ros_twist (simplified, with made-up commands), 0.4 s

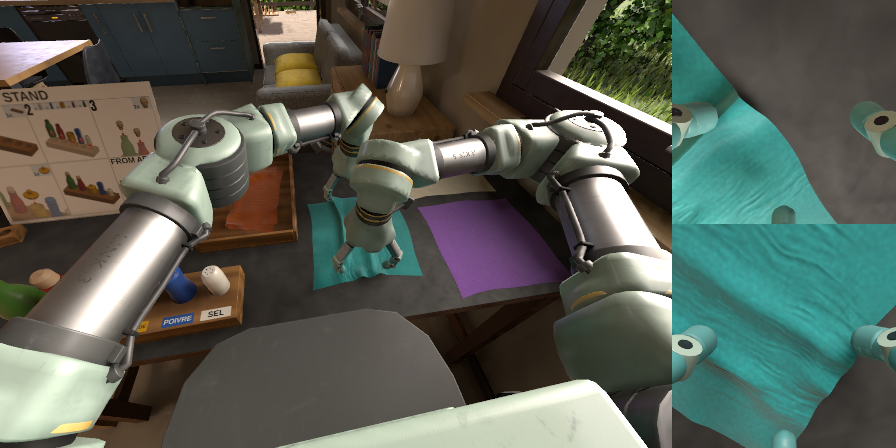R 390 -122 38, 14 1 -99, -99 6 -14, 92, tips 0 -54 147, 47 27 147, -47 27 147. L 602 -134 41, 24 0 -97, 97 -7 24, 91, tips 0 54 147, 46 -27 147, -46 -27 147. Base. Head -10 48. Camera 104 -16 471, 65 -11 -75, -17 -98 0

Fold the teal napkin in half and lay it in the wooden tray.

right_twist: {linear: {x: 0.011, y: 0.014, z: 0.003}, angular: {x: 0.02, y: 0.00, z: 0.00}}
right_gripper: {position: 0.092}
right_thumb: {thumb_x: 0.000, thumb_y: 0.000, thumb_z: 0.000}
right_index: {index_x: 0.000, index_y: 0.000, index_z: 0.000}
right_middle: {middle_x: 0.000, middle_y: 0.000, middle_z: 0.000}
left_twist: {linear: {x: 0.010, y: 0.014, z: 0.004}, angular: {x: 0.02, y: 0.00, z: 0.00}}
left_gripper: {position: 0.092}
left_thumb: {thumb_x: 0.000, thumb_y: 0.000, thumb_z: 0.000}
left_index: {index_x: 0.000, index_y: 0.000, index_z: 0.000}
left_middle: {middle_x: 0.000, middle_y: 0.000, middle_z: 0.000}
cmd_vel: {linear: {x: 0.000, y: 0.000}, angular: {z: 0.000}}
head: {pan: 0.00, tilt: 0.00}
